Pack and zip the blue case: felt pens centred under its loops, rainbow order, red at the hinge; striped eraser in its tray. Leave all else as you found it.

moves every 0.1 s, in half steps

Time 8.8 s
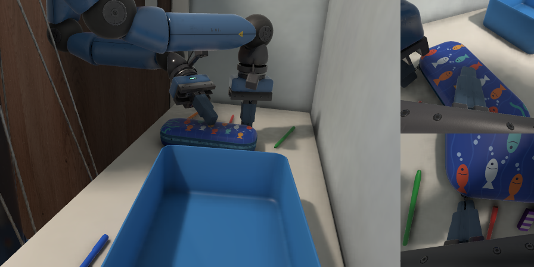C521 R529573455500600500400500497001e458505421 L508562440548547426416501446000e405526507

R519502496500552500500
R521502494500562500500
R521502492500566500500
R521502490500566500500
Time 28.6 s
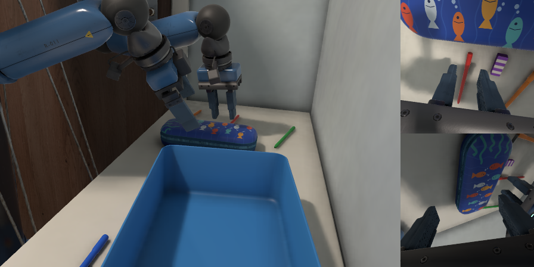C521 R496551422546580539487463592094e392525396 L516568463518597516407512533034e436523492

L509538509
L507536507
L504530504500500500495
L504520502500500500477
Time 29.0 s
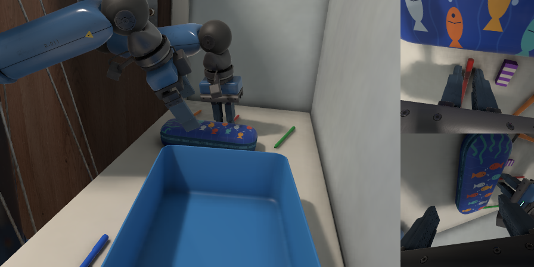C521 R496551422546580539487463592094e392525396 L518575465518597516407512534013e436523492

L502510502
hold
hold
L500498500
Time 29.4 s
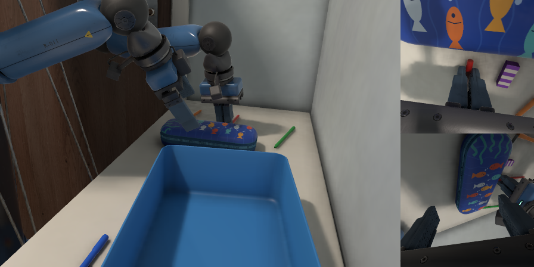C521 R496551422546580539487463592094e392525396 L518575465519597516407512534008e436523492

L498478500500502500500
L496454502500506500500
L493458511502522502500
L493474525501540506500
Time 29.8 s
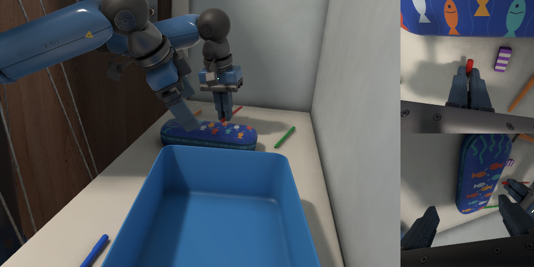C521 R496551422546580539487463592094e392525396 L517568466519597514412511545008e435523493

L492490537503556508500
L491498541503568506500
L493502540504572504500
L494502538506574505500
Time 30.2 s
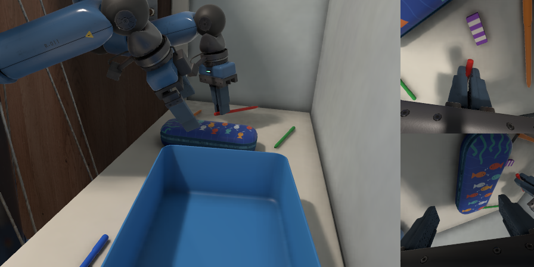C521 R496551422546580539487463592094e392525396 L515568475520598506445506584008e430525498

L492502535506574503500
L492502535506572503500
L491504539506570501500
L493506542504566498500
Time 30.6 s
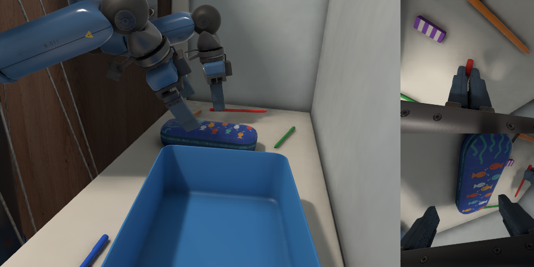C521 R496551422546580539487463592094e392525396 L514568484521598499497502600008e426525501

L492520535504554498500
L495530526502538498500
L496532514502520500500
L500528504
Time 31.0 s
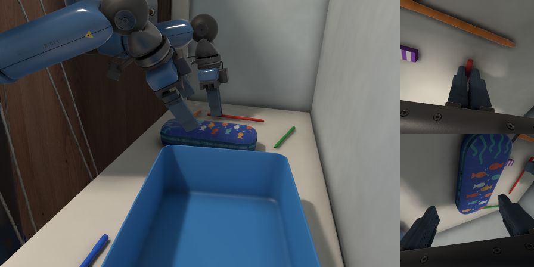C521 R496551422546580539487463592094e392525396 L513574488520598495521500598008e422526503

L500518500
hold
L500504500500500500500
hold
L500504500500500500515
hold
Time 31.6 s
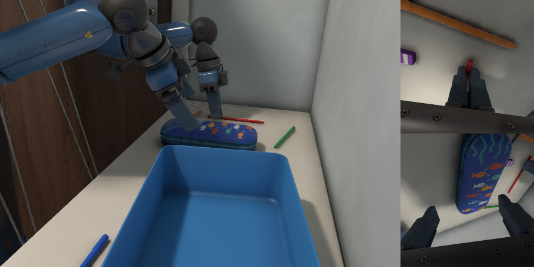C521 R496551422546580539487463592094e392525396 L513575489521598496521500598008e422526503

hold
hold
L498496500
L496478500
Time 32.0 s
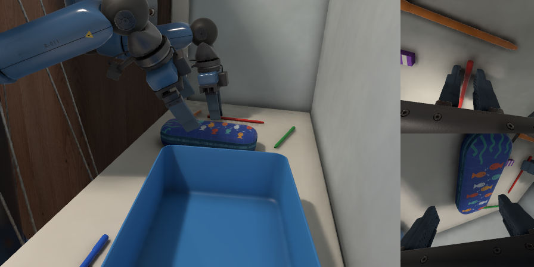C521 R496551422546580539487463592094e392525396 L513576489521598496521500598023e422526503

L490462499500502500500
L482456496504514498500
L473460489508530499512
L468472482514544498500
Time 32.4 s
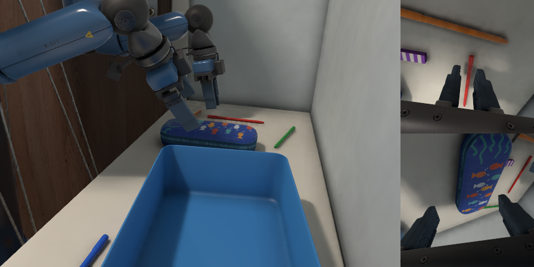C521 R496551422546580539487463592094e392525396 L509567487521598496533497595023e419526503

L466482476519556496500
L465488476520562498500
L466490476520564498500
L468492476520564500500
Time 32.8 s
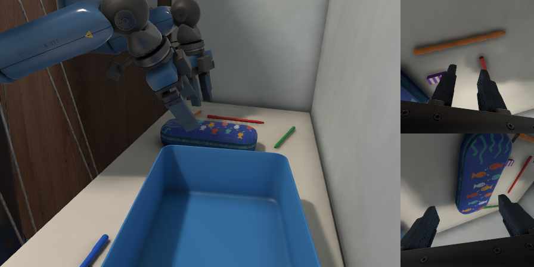C521 R496551422546580539487463592094e392525396 L501564482523597501571483568035e414526504

L470494478522564501500
L470494478522566501500
L470492478522566502500
L468492478522564504500
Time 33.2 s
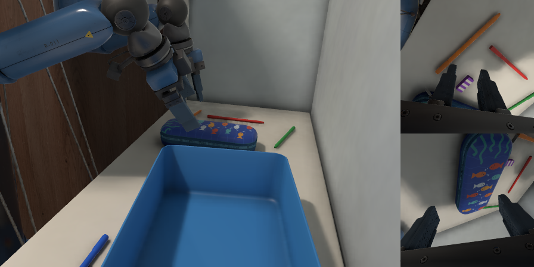C521 R496551422546580539487463592094e392525396 L494562477524597506594475522035e410526506

L466494478522562504500
L468498478522560504500
L474504479520554504500
L483514486514538504500
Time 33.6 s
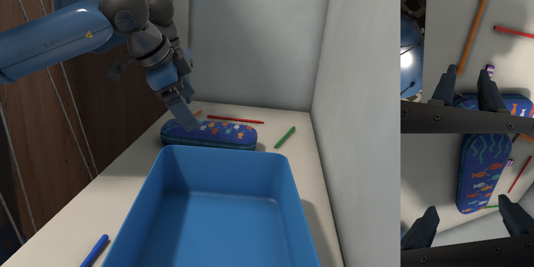C521 R496551422546580539487463592094e392525396 L488562472525596511594479473035e408526508

L493522495508522503500
L498516498502510502500
hold
L500500500
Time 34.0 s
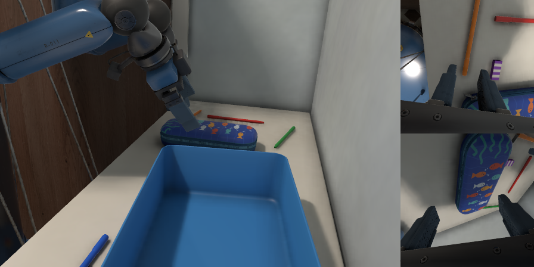C521 R496551422546580539487463592094e392525396 L487565471525596512591481463035e408526509

hold
L500502502500500500488
L503516506
L507532509502498498500
L509538509
